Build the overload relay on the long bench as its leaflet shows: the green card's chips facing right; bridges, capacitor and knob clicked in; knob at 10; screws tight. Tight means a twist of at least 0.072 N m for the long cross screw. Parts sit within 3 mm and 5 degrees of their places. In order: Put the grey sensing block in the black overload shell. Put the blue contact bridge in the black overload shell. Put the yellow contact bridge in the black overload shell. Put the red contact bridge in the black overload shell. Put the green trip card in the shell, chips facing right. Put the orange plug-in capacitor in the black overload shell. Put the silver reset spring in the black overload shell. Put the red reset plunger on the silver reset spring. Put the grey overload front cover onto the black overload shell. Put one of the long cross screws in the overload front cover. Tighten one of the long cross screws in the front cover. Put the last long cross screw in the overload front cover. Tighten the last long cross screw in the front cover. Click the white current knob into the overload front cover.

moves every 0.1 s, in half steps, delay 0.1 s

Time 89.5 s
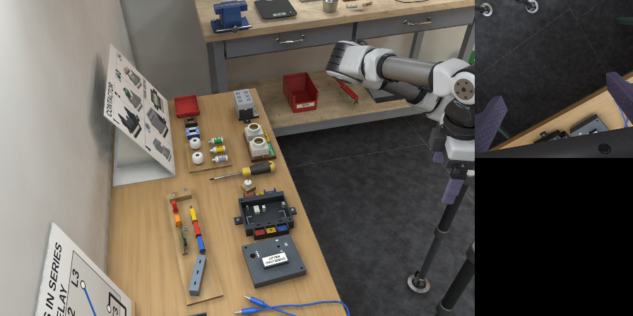C542 R594665409500600500483500401110e557637485

hold
B505501500
B516505500
B531510500
B544514500
B552516500
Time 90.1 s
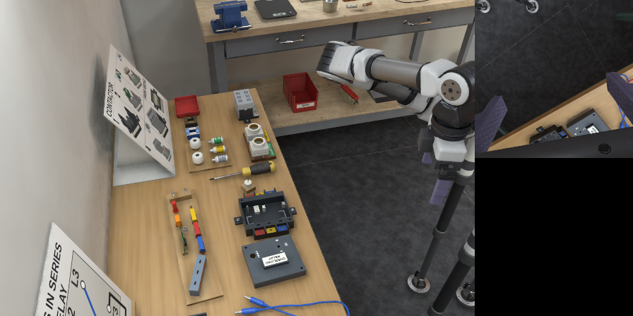C542 R586665407500600500483500401110e551637484

B552516500
B546514499
B534511499
B519506500
hold
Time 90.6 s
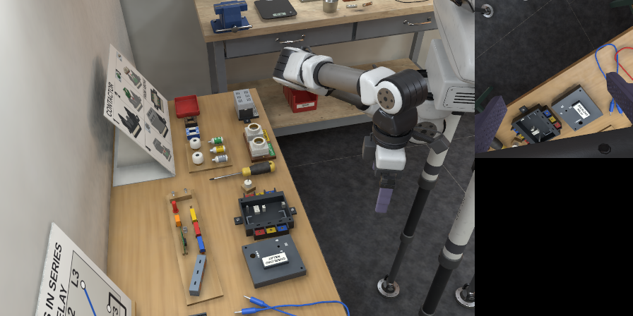C542 R560665404501600500483500402110e525637481

hold
hold
hold
hold
hold
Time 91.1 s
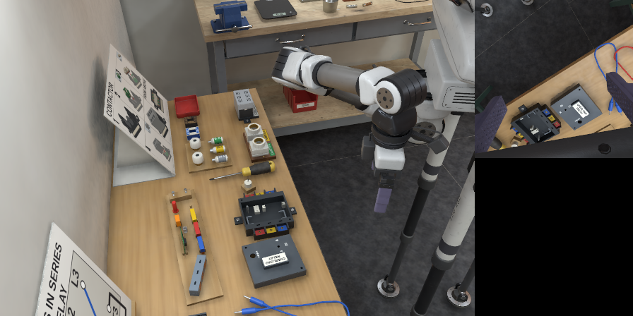C542 R561665404500600500483500402110e524637481

hold
R478508497500510500460
R453518495500520500460
R424530495500534500460
R402538492500544500500
R392542490500550500460
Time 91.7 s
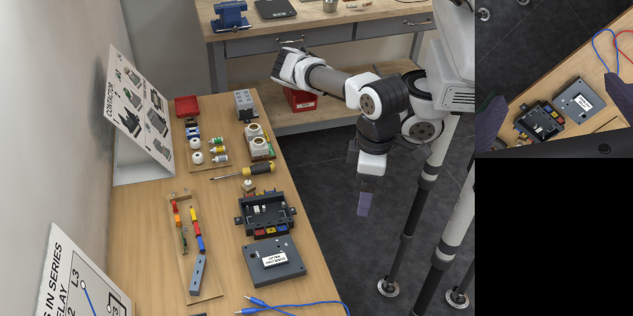C542 R554667404500600500473500404107e523639484

R389544492500550500460
R387544491499550502466
R387544491499550502500
R388544489499550502500
R388544489499550502500
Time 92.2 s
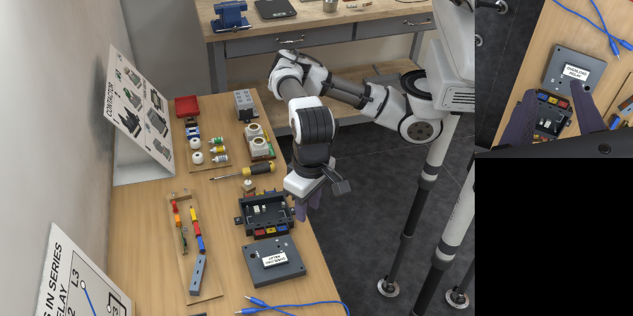C542 R525679402501600500433501426037e522644489

R386544489499552502500
R386544489499552502500
R388546489499550502500
R390546490499550502500
R390550490499550502500
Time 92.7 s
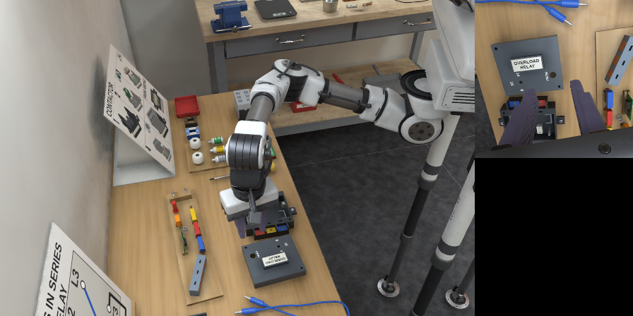C542 R492692400501600500405501468037e519649484

R392554489499548502500
R407554489499542502500
R425554491499534502500
R450546492499522502500
R472536495499512502500
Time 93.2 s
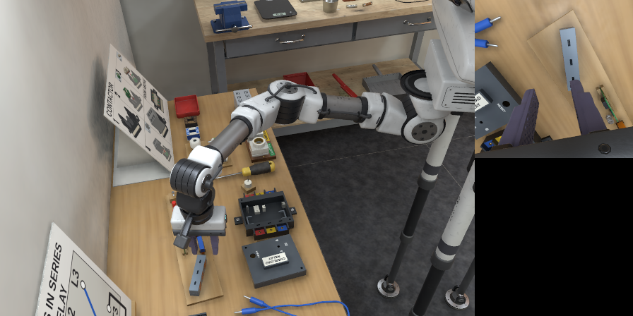C542 R466706398501600500400501508037e517657472

R489518496
hold
R501500498
hold
hold
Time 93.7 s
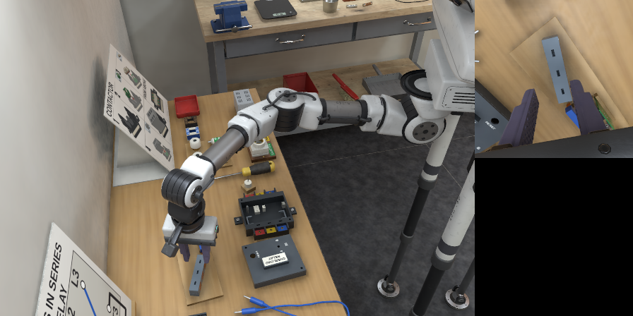C542 R462711397500600500401500513037e517659469

hold
R496516501
R493534502500498500500
R492544504
R495544503
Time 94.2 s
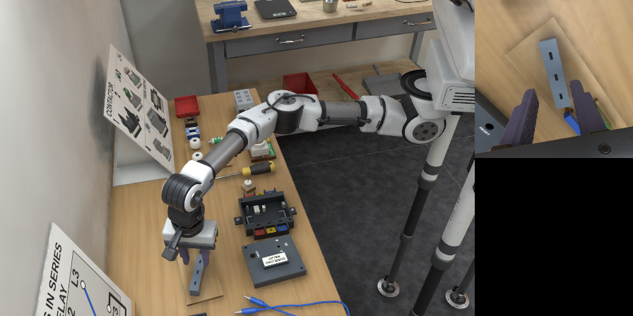C542 R462716398500600500401500512037e517661470

R497544501
R500540500
R500536500
R500530500500500500464
R500516500
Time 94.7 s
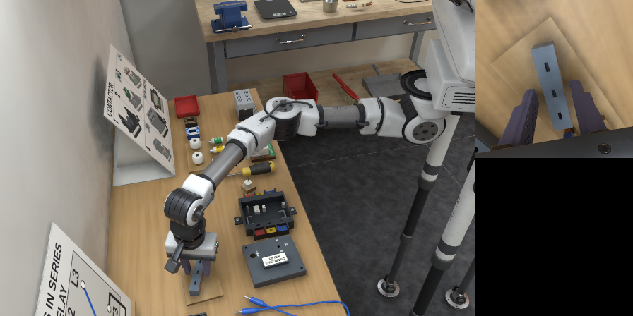C542 R461726398500600500401500512037e516667470

R500506500
hold
hold
hold
R500496500
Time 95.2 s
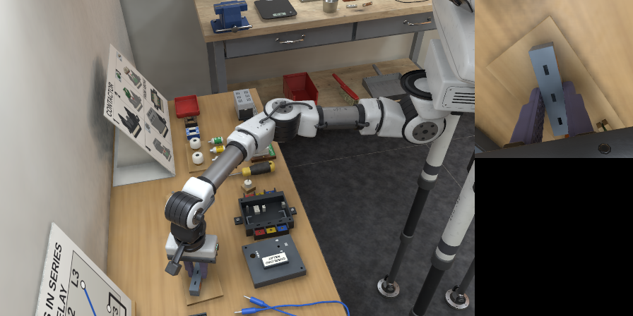C542 R461728398500600500401500512022e516668470

R500478500
R503456503500494500500
R519434521500474500500
R537426543500452500500
R553444559500434500500
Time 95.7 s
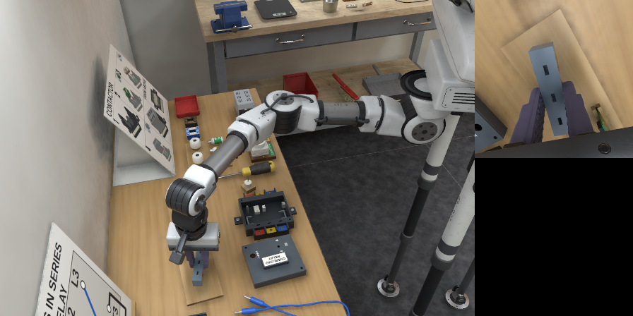C542 R464718401500600500400500499022e516663473

R562470568501422498500
R565488571501416498500
R567496574501416498500
R567500574500416500500
R567500572500414500500
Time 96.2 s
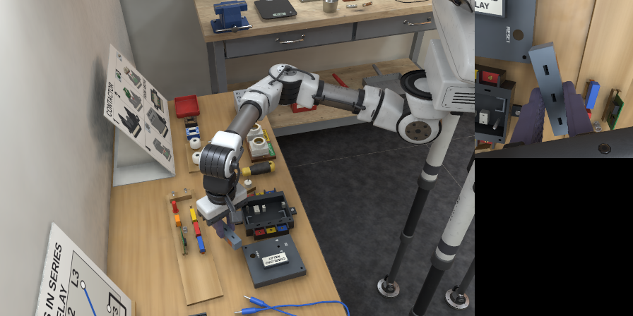C542 R480712419499600500425500433022e519659498

R567500572501414498500e528518584
R567500572501416498500
R565506571501416498500
R562514568501418498500
R548534553501436498500
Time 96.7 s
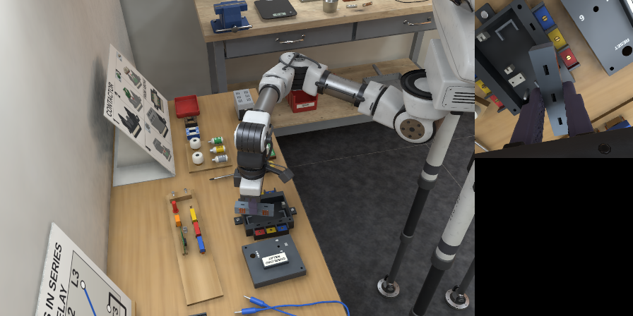C542 R498712437500600500493500400022e527663520

R533554536500460500500
R516556516500480500500
R505542504
R502522501
hold
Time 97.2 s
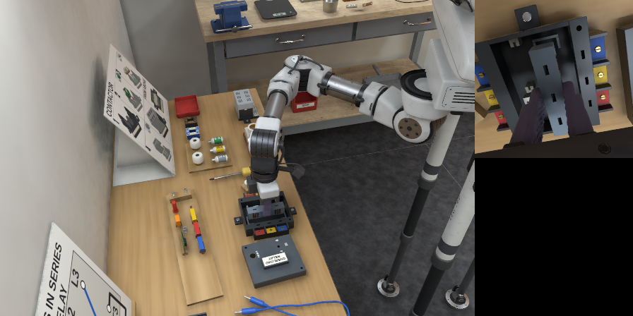C542 R504723443500600500520500402022e532670529

R500500500
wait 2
R500504500
R501508498
R501508496
R499508496
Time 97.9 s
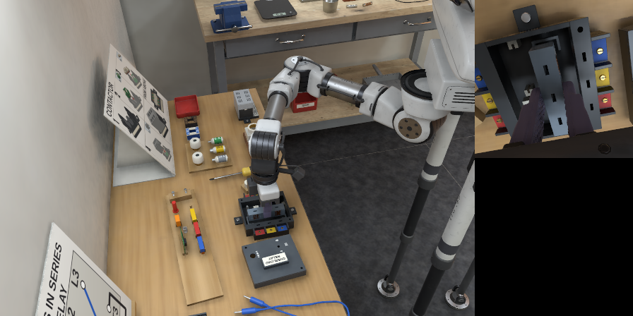C542 R504725443500600500520500402022e532671529

R501506498
R500504500
R500502500
R500504500
R500508500
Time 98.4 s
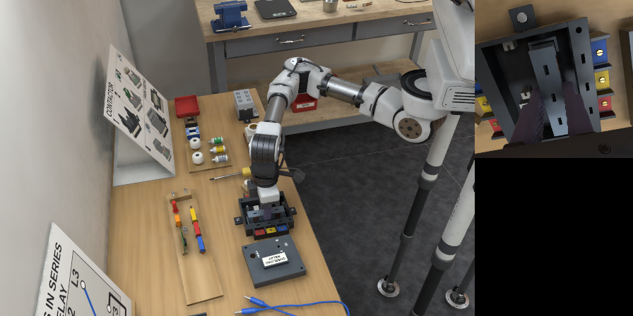C542 R504727443500600500520500402022e532672529

R500500500
hold
hold
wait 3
R502500501
R502498501
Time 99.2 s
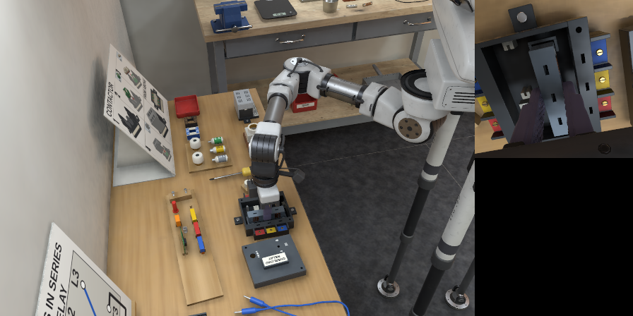C542 R504727443500600500520500402022e532672529

R502496501
hold
hold
R500500500
R500502500
R500504500
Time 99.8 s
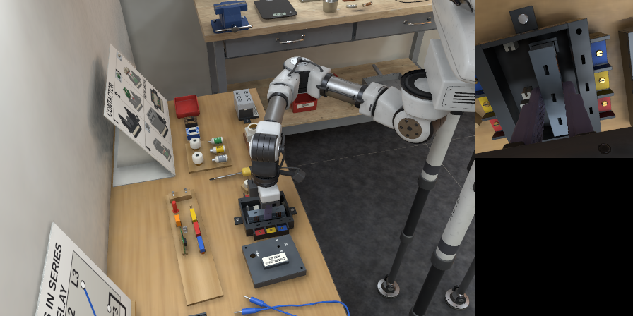C542 R504726443500600500520500402022e532671529

R500504500
R500506500
R500508500
R500510500
R500510500
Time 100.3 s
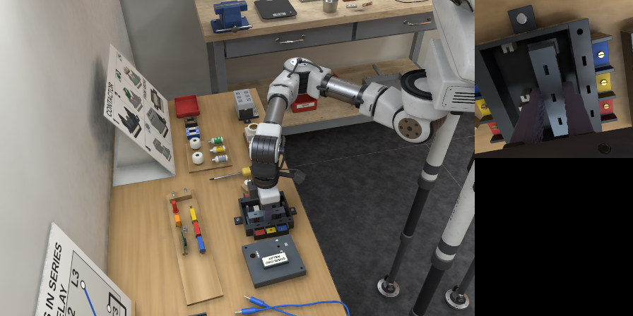C542 R504728443500600500520500402022e532672529

R500500500
hold
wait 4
R500500500500500500510
R500500500500500500506
hold
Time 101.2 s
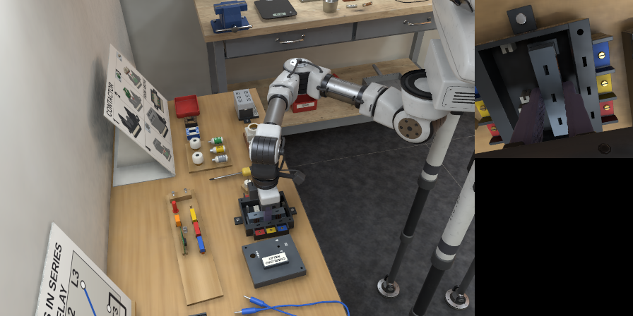C542 R504728443500600500520500402022e532672529

hold
R500498500
R500486500
R498468499502502501500
R486450491500514500500
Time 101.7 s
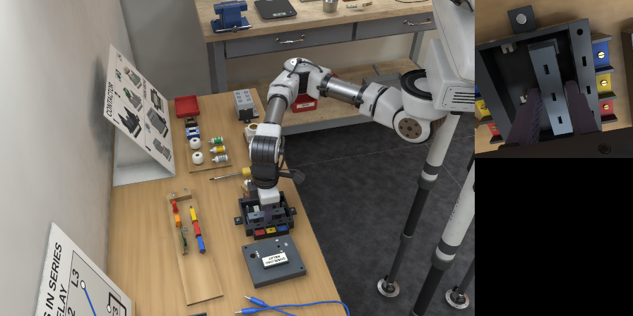C542 R504727443500600500520500402028e532672529

R470440482500530500500
R450452471500550500500
R433472462500566500500
R426488457500574500500
R424496457500576500500
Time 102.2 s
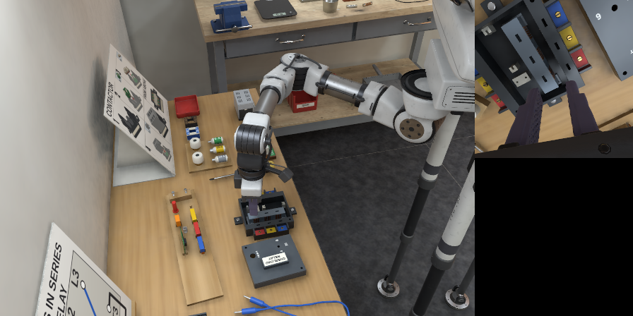C542 R494715437500600500485500401028e528664521

R424500457500576500500
R426502457500576500500
R426502457499576502500
R426502457499574502500
R432508463500566500500
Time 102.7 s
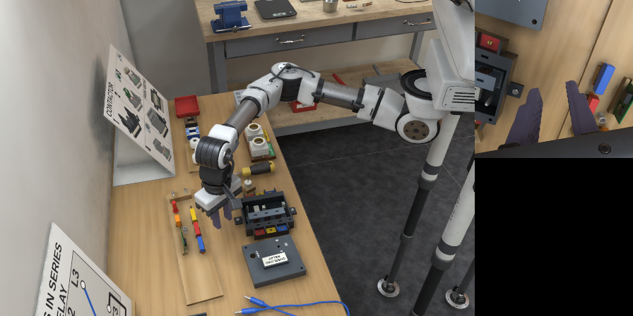C542 R474715426501600500425501434028e520662504

R445516470502556501500
R462524480501538503500
R480528489499520502500
R492520498
R498508499
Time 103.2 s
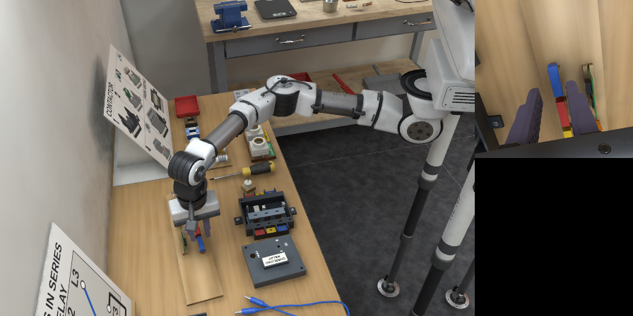C542 R462719419501600500404501472028e517664491

hold
hold
R500516500
R500530500
R500534500
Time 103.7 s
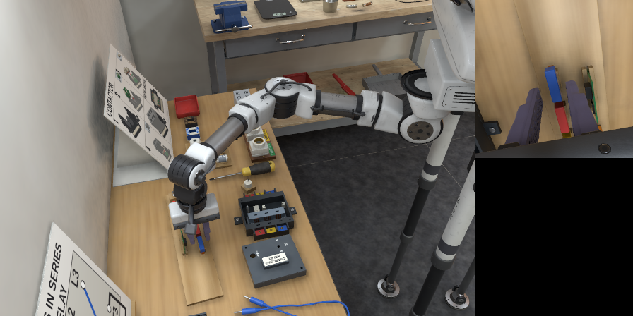C542 R461721419500600500404500472028e517665491

R500528500500500500473
R500516500
R500506500
hold
hold
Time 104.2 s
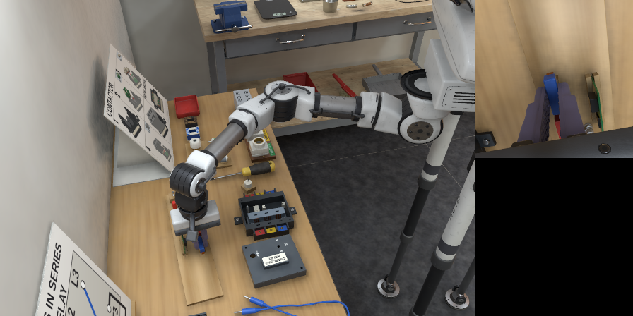C542 R461727419500600500404500472012e517668491

hold
R500496500
R502478501
R507458504
R531438514499502502500
R559430525500504500500e516468555
R588446539500504500500
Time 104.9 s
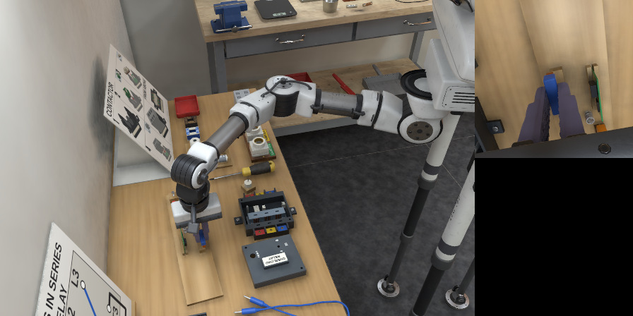C542 R464719420500600500404500473011e518663494

R606470544501504498500
R615490547501506498500
R617498548501506498500
R616500550501506498500
R613506549
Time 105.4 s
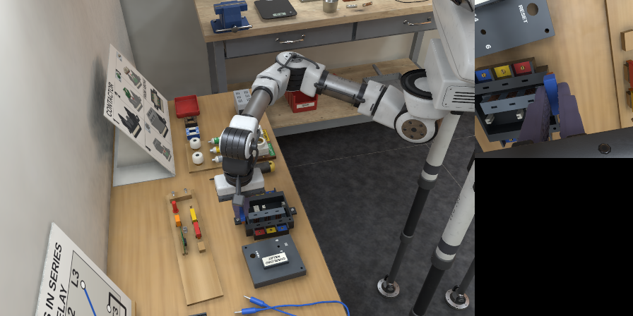C542 R491711431499600500403499477011e526658515

R595522539501504498500
R571538529
R537544514501502498500
R511540504
R502524501
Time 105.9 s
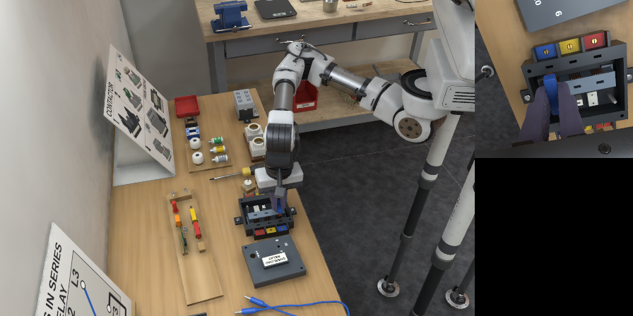C542 R512718440499600500402499480011e533660528

hold
R500500500
hold
hold
R501502498
R499502497
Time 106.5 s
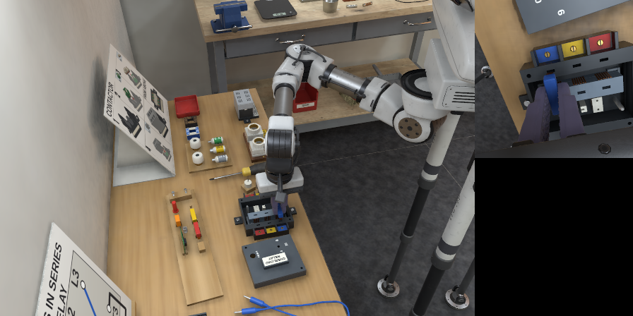C542 R512721440500600500402500480011e533661528

R499504497
hold
R500504500
R500504500
R500506500
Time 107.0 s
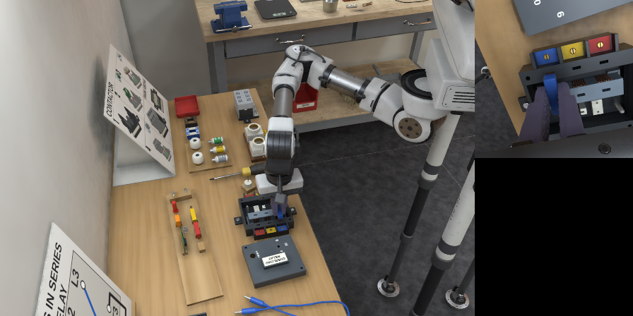C542 R512722440500600500402500480011e532661528

R500508500
R500510500
R500510500
R500510500
R500510500
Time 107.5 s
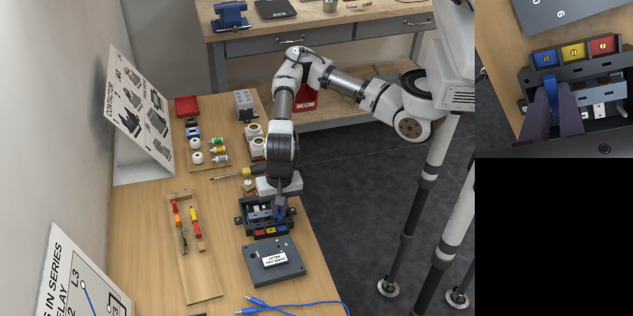C542 R512724440500600500402500480011e532662528

R500500500
hold
hold
hold
hold
hold
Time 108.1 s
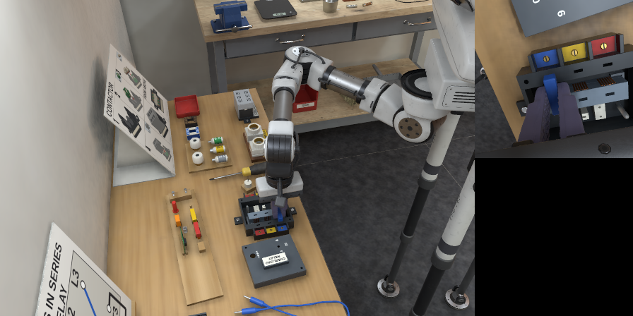C542 R512724440500600500402500480011e532663528

hold
R500506500
R500512500
R500516500
R500522500
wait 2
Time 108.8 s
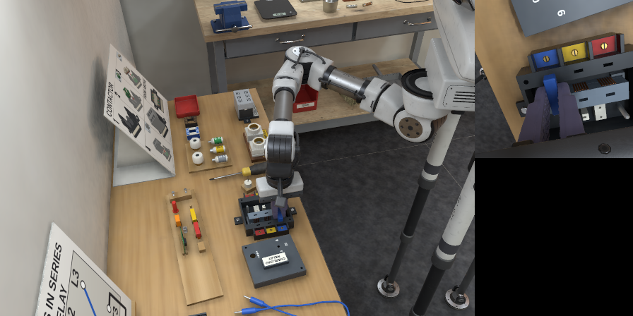C542 R512725440499600500402499480011e532663528

R501514498
R501508498
R501502498
R501496498
hold
hold
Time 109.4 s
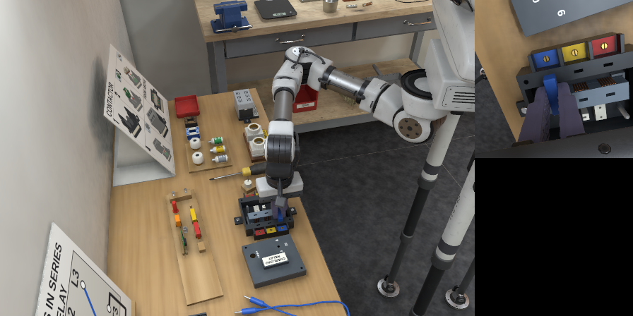C542 R512725440500600500402500480011e532663528

R500500500
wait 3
R500500500500500500510
R500500500500500500506
hold
hold
R500498500
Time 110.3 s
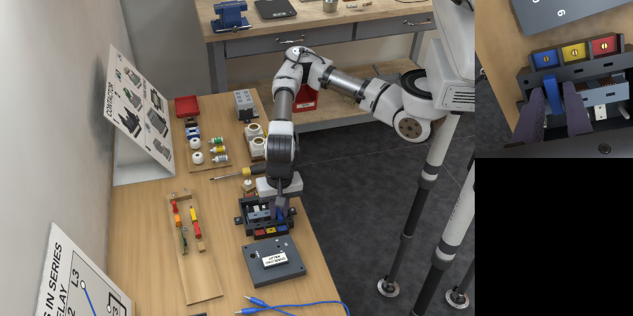C542 R512725440500600500402500480021e532663528

R500482500
R496464499
R466456500
R430458503501498498500
R402474504501496498500
